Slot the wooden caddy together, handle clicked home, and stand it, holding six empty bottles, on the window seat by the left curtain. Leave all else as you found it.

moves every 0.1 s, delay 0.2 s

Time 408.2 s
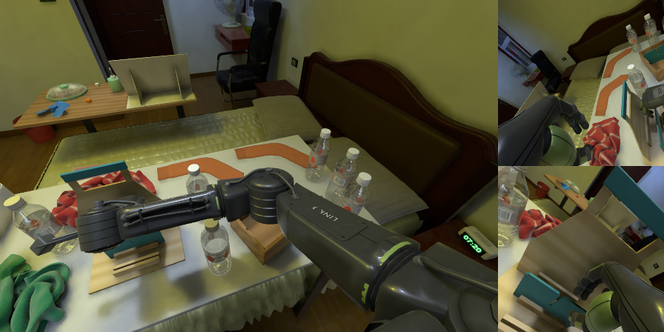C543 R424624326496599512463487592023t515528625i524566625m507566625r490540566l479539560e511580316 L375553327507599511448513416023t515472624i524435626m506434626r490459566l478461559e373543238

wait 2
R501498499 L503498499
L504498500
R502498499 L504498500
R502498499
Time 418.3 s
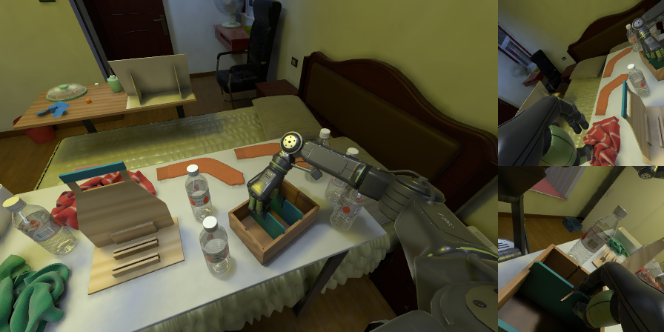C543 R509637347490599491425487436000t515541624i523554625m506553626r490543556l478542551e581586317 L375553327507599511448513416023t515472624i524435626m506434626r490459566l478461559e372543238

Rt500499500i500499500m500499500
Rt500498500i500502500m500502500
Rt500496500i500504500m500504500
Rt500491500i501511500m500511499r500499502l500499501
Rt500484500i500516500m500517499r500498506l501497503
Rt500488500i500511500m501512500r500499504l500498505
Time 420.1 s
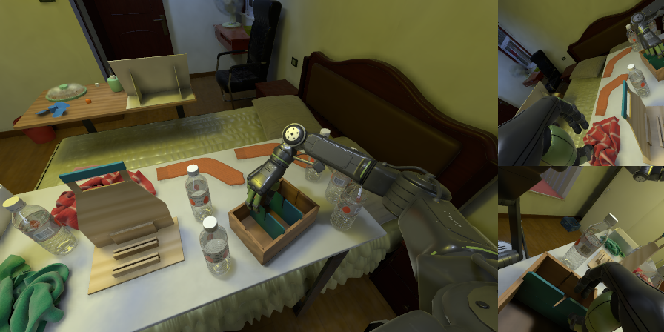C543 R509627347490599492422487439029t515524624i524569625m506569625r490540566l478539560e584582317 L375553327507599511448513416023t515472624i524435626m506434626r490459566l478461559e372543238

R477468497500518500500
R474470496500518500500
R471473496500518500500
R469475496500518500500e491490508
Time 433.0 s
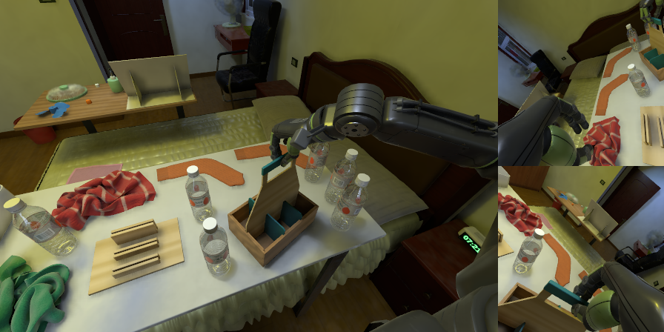C543 R519585348492599510440488579001t515538624i525553626m506554625r489543556l478542551e611554302 L375554327506599511448513416023t515472624i524435626m506434626r490459566l478461559e372543238

hold
hold
hold
hold
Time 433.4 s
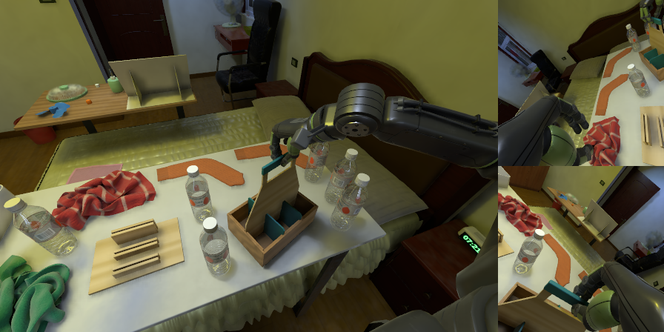C543 R519585349492599510440487579001t515538624i525553626m506554625r489543556l478542551e611554302 L375553327506599511448513416023t515472624i524435626m506434626r490459566l478461559e372543238

hold
hold
hold
hold
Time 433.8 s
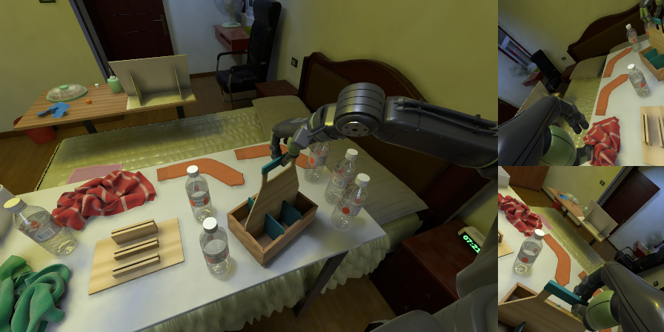C543 R519585349492599510440487579001t515538624i525553626m506554625r489543556l478542551e611554302 L375553327506599511448513416023t515472624i524435626m506434626r490459566l478461559e372543238

hold
hold
hold
hold
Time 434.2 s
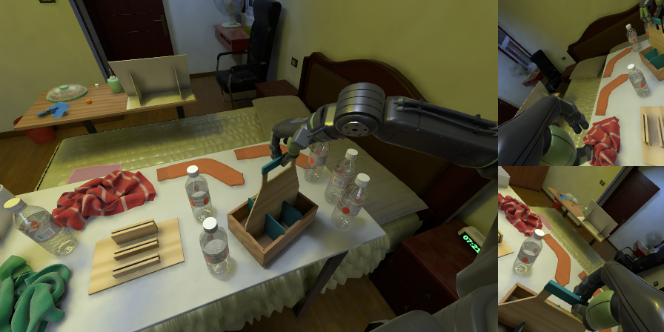C543 R519585349492599510440487579001t515538624i525553626m506554625r489543556l478542551e611554302 L375553327506599511448513416023t515472624i524435626m506434626r490459566l478461559e372543238

hold
R500499498t504532483i495484492m499483490
R500501498t501513496i498494498m500493497
R501501499t500499500i499501500m500501500
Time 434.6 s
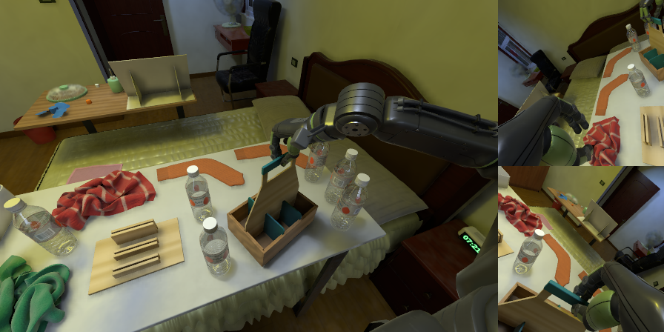C543 R519585349492599510440487579001t515538624i525553626m506554625r489543556l478542551e611554302 L375553327506599511448513416023t515472624i524435626m506434626r490459566l478461559e372543238

R501498499t500498500i498504500m501503500
R501489499t501496499i500506500m500505499
R499479498t501486499i501517500m500515499r500498504l500499501
R493478493499497499500t501476499i500521500m500522499r500499503l501498505
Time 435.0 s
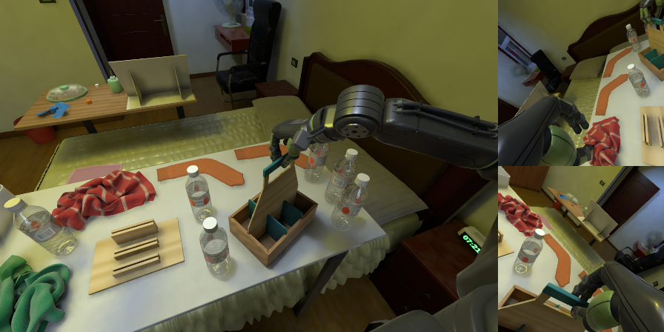C543 R519584349492599510440487579007t514534624i526556625m506557625r489543556l478542551e611553303 L375553327506599511448513416023t515472624i524435626m506434626r490459566l478461559e372543238

R485483486499492498500t500483500i500518500m500517500r501497504l500499504
R473493476499488498500t500492501i497510500r500499505l500499503
R464502468498485498500l500500502e478496521
R461509466498484497500r500500504e472496524
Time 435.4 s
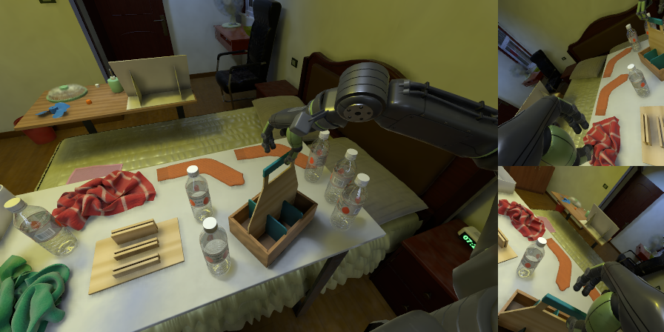C543 R515577345493599508434489574047t515515624i526576625m506577625r490540560l478540555e606551308 L375554327506599511448513416023t515472624i524435626m506434626r490459566l478461559e372543238

R461514465498483497500l501500502e470499524
R461517466498483497500r500500502
R462520468498483497500l500500502
R464522470498484498500l500500502
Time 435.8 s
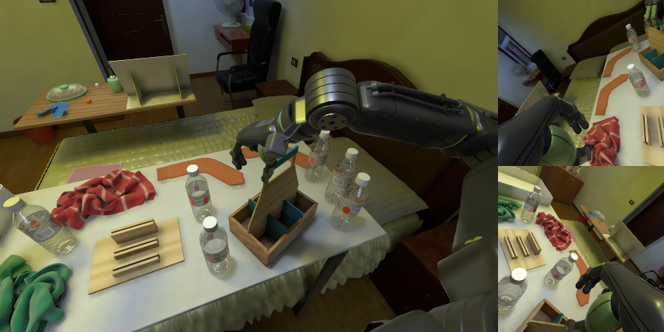C543 R495582328497600504415495553048t515515625i524578626m506578625r490540565l479540557e593550318 L375553327506599511448513416023t515472624i524435626m506434626r490459566l478461559e372543238

R467523473498486498500
R475519479498489499500
R483514486499494500500
R492507492
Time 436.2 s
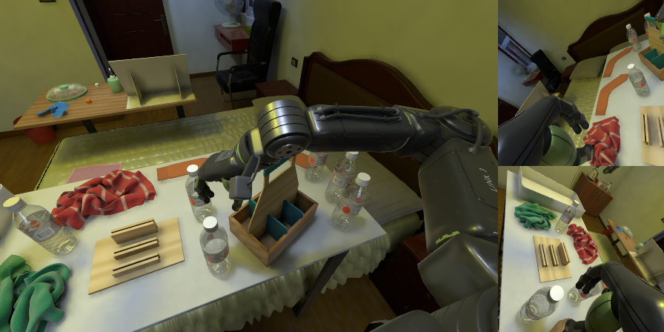C543 R481592317500600500406500534048t515515625i524578626m506578625r490540566l478539559e578554326 L375553327507599511448513416023t515472624i524435626m506434626r490459566l478461559e372543238

R499502497500499500500
hold
hold
hold
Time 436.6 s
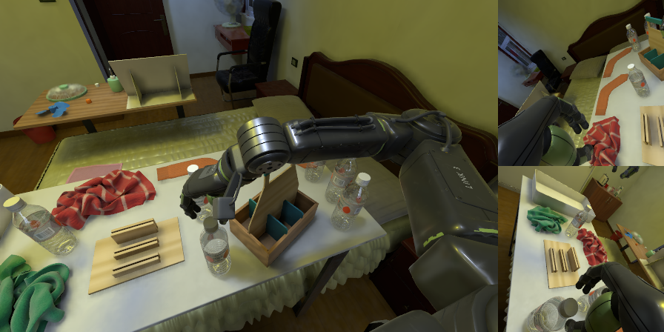C543 R478594315500600500405500531048t515515625i524578626m506578625r490540566l478540559e575555327 L375553327507599511448513416023t515472624i524435626m506434626r490459566l478461559e372543238

hold
R500506500t500506500i500495500m500495500
R499514501e499506500
R499519501i500495500e500508500
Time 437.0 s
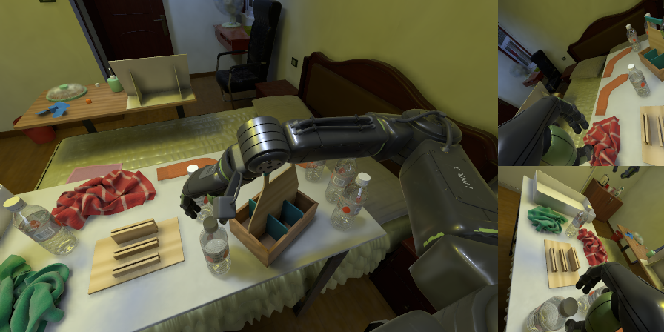C543 R478595315500600500405500531046t515516625i524578626m506577625r490540566l478540559e575556327 L375553327507599511448513416023t515472624i524435626m506434626r490459566l478461559e372543238

R501518500t500505500i500494500m500495500
R502511499t500505500i500494500
Ri500494500m500496500
R501500499t500505500i500494500m500495500
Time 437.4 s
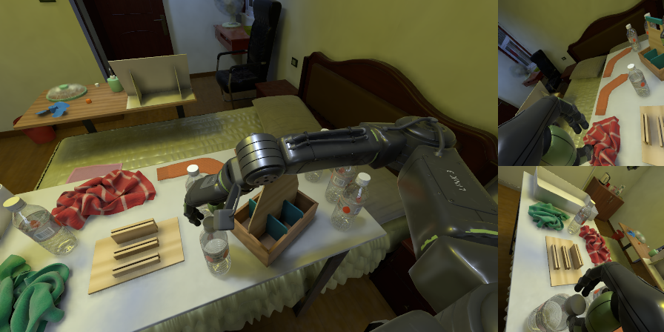C543 R478603316500600500405500531032t515523625i524570626m506571625r490540566l478540559e575559327 L375553327507599511448513416023t515472624i524435626m506434626r490459566l478461559e372543238

Rt500505500i500494500
Rt500500499i500499499m500495500
Rt500500499i500500499m500495500
Rm500495500
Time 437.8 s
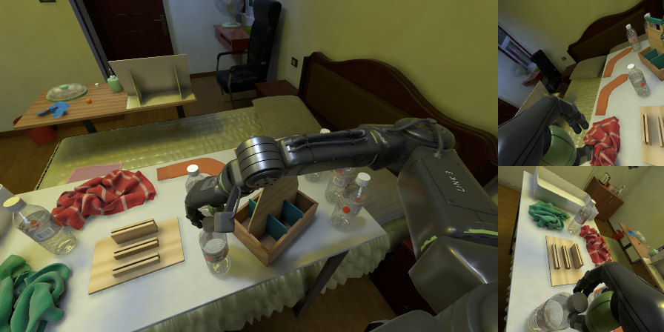C543 R478603316500600500405500531026t515525625i524566626m506566625r490540566l478540559e575559327 L375553327507599511448513416023t515472624i524435626m506434626r490459566l478461559e372543238

Rt500505500i499498500m500501500
Rt501510499i499496500m500499499r500500498l501500499
Rt500508499m500500499r500500497l501500497
Ri500496499m500497499
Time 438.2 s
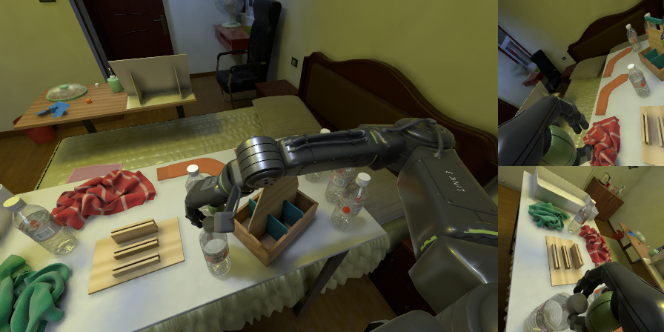C543 R478603316500600500405500531025t515526625i524566626m506565625r490540565l479540559e575559327 L375553327507599511448513416023t515472624i524435626m506434626r490459566l478461559e372543238

Rt500508498i500495498r500500497
Rm500496498r500500497l500500498
Rt501509498i499495499l500500498
Rr500500497l500501498
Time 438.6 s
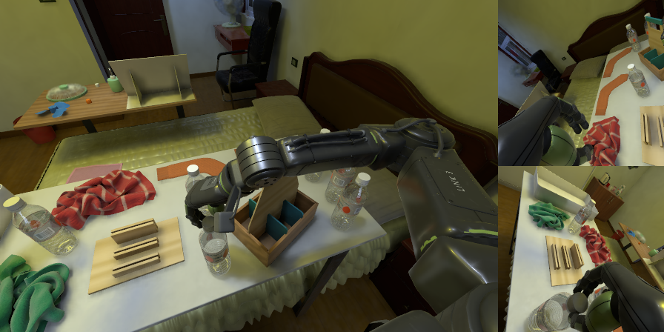C543 R478603316500600500405500531024t514526625i524566625m506565625r490540562l479540556e575559327 L375553327507599511448513416023t515472624i524435626m506434626r490459566l478461559e372543238

Rl501501498
R502497499t501510498r500501497l500501498
R502487499l500501498
R502474500500498501500r500501498
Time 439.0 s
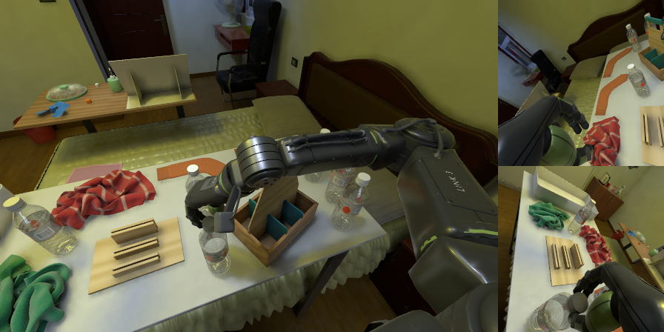C543 R478603315500600500405500531024t515526624i524566626m506564625r490540559l479541553e575559327 L375553327507599511448513416023t515472624i524435626m506434626r490459566l478461559e372543238

R505462502500492501500i499494498r500501499l500501498
R509455507500486500500t502510498r500501499
R510453515500484500500r500501499
R509453524500483500500t502511498m500496499r500501499
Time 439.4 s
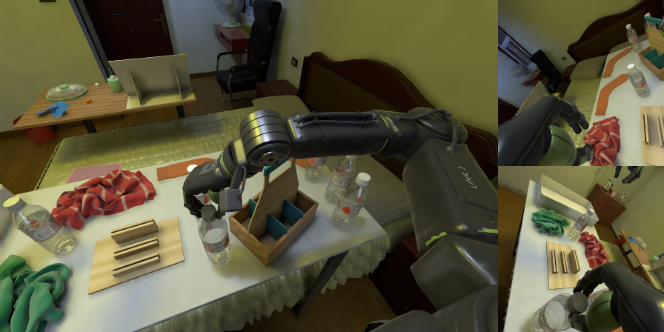C543 R479588317500600500402500521024t515526625i524565625m506564625r490541557l478542551e578552326 L375553327507599511448513416023t515472624i524435626m506434626r490459566l478461559e372543238

R509459534500482500500t501512497r499502499
R510467541500481500500i499493499
R515478545500482501500
R522487546500482501500i499493498m499495498
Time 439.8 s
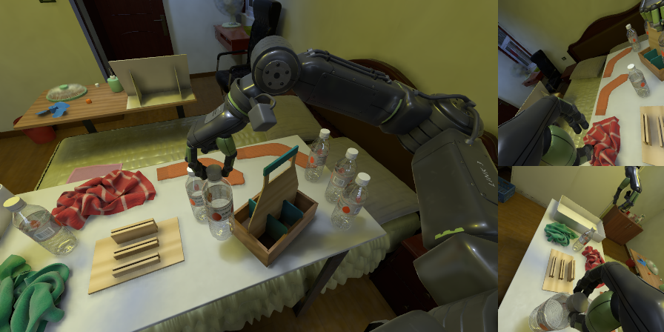C543 R484569334500600500400500491024t515527624i524566626m507565625r490543556l478542550e577548326 L375553327507599511448513416023t515472624i524435626m506434626r490459566l478461559e372543238

R530496543500482500500e497502501
R537502539501482500500e500502500
R541507532501484500500e503504499
R541509526501486500500
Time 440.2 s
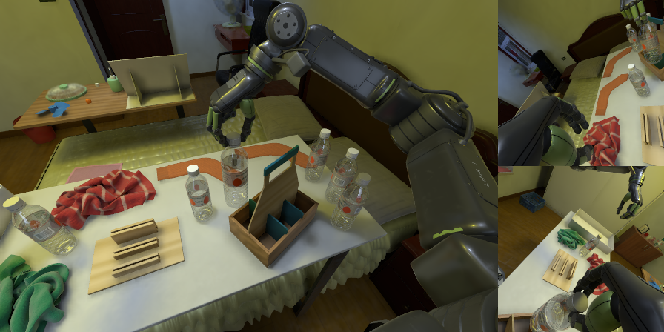C543 R495568350500600499405499468023t515526624i524566625m506564625r489543556l478542550e577549326 L375553327507599511448513416023t515472624i524435626m506434626r490459566l478461559e372543238

R535509518501491500500
R525506511501496500500
R513502505
R504500501
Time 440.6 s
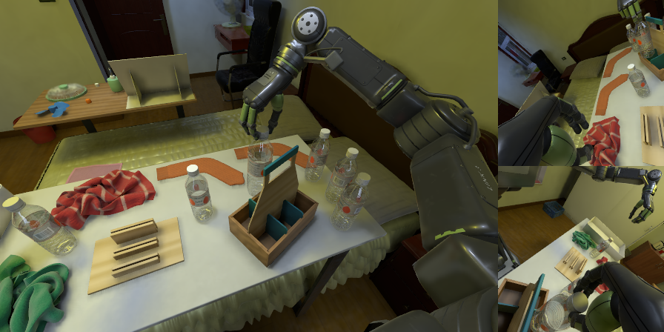C543 R510572359499600499411499455023t515526624i524566625m506564625r489543556l478542550e579551325 L375553326506599511448513416023t515472624i524435626m506434626r490459566l478461559e372543238

hold
hold
R500499499500499500500
hold
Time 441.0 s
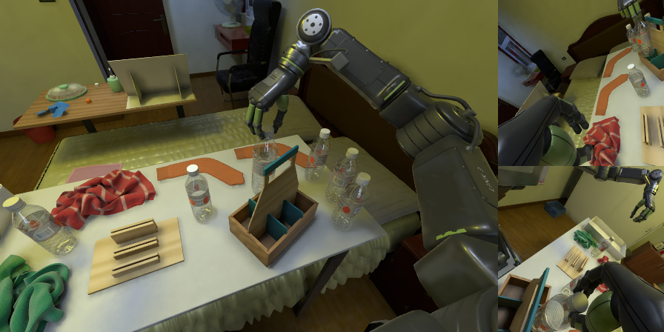C543 R511572360500600500411500455023t515526624i524566625m506564625r489543556l478542550e580551325 L375553327507599511448513416023t515472624i524435626m506434626r490459566l478461559e372543238

R501499498500500500500
hold
R503502495499500499500
R506507491498499498500
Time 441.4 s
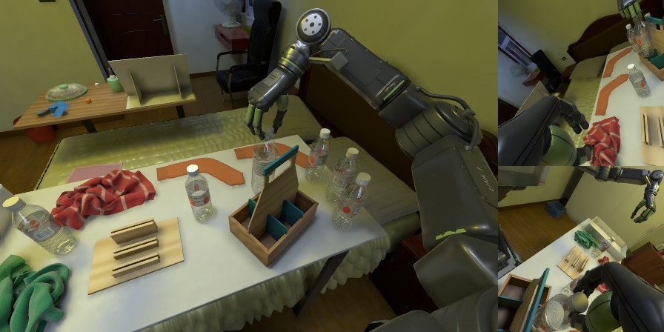C543 R511572359500600500411500454023t515526624i524566625m506564625r489543556l478542550e580551325 L375553327507599511448513416023t515472624i524435626m506434626r490459566l478461559e372543238

R506512490498499499500
R505515492
R504517494499500500500
R503520497
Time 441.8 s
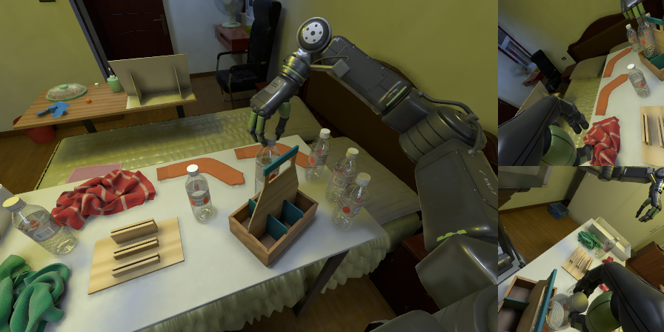C543 R512577356501600497412500453023t515526624i524566625m506564625r489543556l478542550e583554324 L375553327507599511448513416023t515472624i524435626m506434626r490459566l478461559e372543238

R501524498
R500526499e502508499
R501530499
R501533499
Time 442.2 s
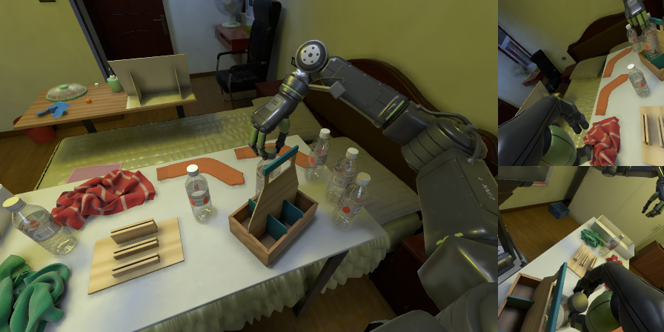C543 R513588355502600496412500453023t515526624i524566625m506564625r489543556l478542550e585558323 L375553327507599511448513416023t515472624i524435626m506434626r490459566l478461559e372543238

R501529499
R501523499
R501512499
R500504499
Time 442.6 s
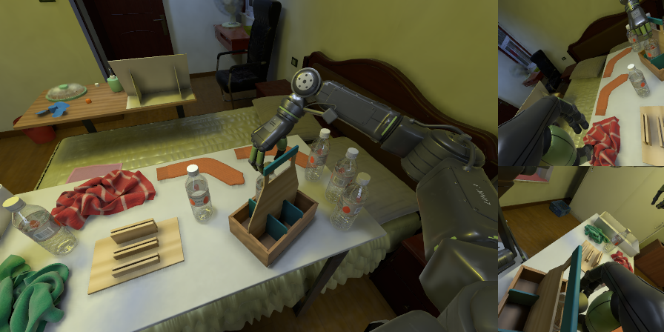C543 R513601355502600496412500453023t515526624i524566625m506564625r489543556l478542550e586564321 L375553327506599511448513416023t515472624i524435626m506434626r490459566l478461559e372543238

Rt500511497i499492498m500496499
hold
Rt500509498i499494498m500497499
Rt501504499i499498499m500499499
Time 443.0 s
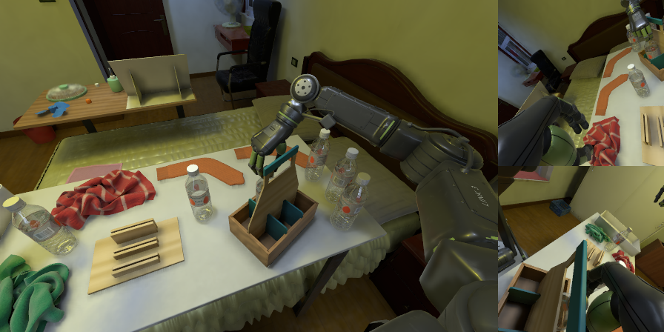C543 R513602355502600497412500453023t514526624i524565625m506564625r489543556l478542550e586564322 L375553327507599511448513416023t515472624i524435626m506434626r490459566l478461559e372543238

Rt501500500i500501500m500501500
Rt501497500i500503500m500503500
Rt501496500i500505500m500505500
Rt500488500i500512500m500512500r500498504l500498503
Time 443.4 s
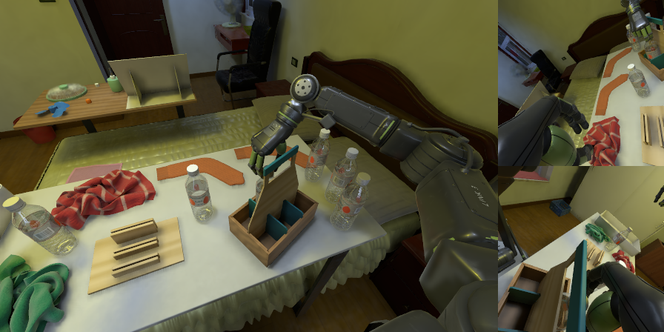C543 R513602355502600496412500453027t515525624i524567625m506566625r489543556l478542550e586564322 L375553327507599511448513416023t515472624i524435626m506434626r490459566l478461559e372543238

Rt500491500r500499503l500499503
Rt500494500i500507500r500498507l501498506
Rt500499500r500500504l501499503
Rr500500504
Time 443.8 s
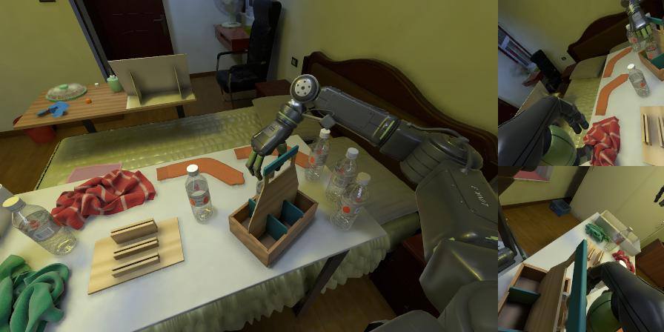C543 R513602355502600496412500453048t515515624i524578625m506577625r490542560l478540554e586564321 L375553327507599511448513416023t515472624i524435626m506434626r490459566l478461559e372543238

Rr500500502l500500502
Rr500500502
R501498499r500500502
R501490499l501500502
R501480500r500499501
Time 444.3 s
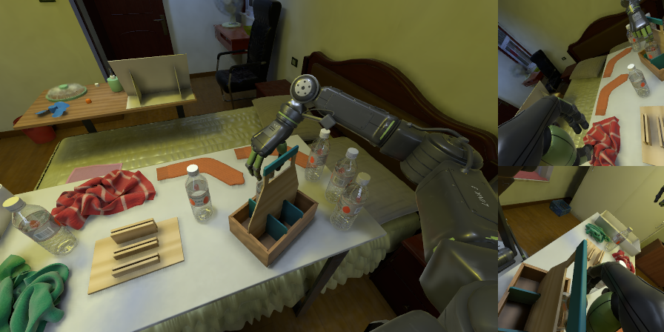C543 R513602355502600496412500453048t515515624i524579625m506578625r490541564l478540558e586564321 L375553327506599511448513416023t515472624i524435626m506434626r490459566l478461559e372543238

R506476507
R513477516r500499501
R522480527503499501500e495488503
R531482534506498503500e497488502
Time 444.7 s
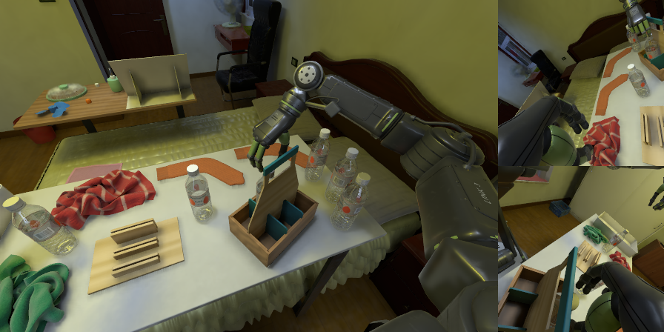C543 R515593359501600497412500453048t515515624i524579625m506578625r490540566l479539559e585561323 L375553327507599511448513416023t515472624i524435626m506434626r490459566l478461559e372543238

R539485533508497505500e502489500
R545488527509496506500
R550494514510495506500
R553499500510495506500
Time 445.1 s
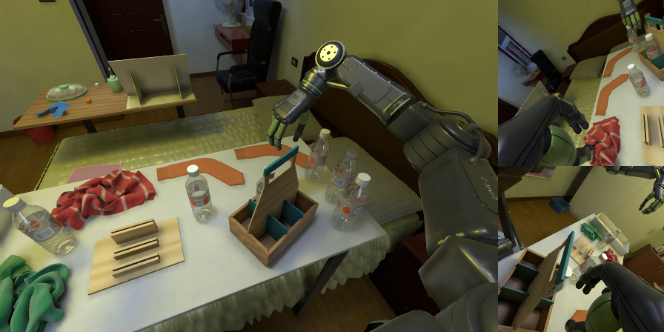C543 R531587373494600507414499449048t515515624i524579625m506578625r490540566l479539559e587557322 L375553326507599511448513416023t515472624i524435626m506434626r490459566l478461559e372543238

R552504486510496506500
R549507476510496506500
R546510469510496506500
R543512465509496506500
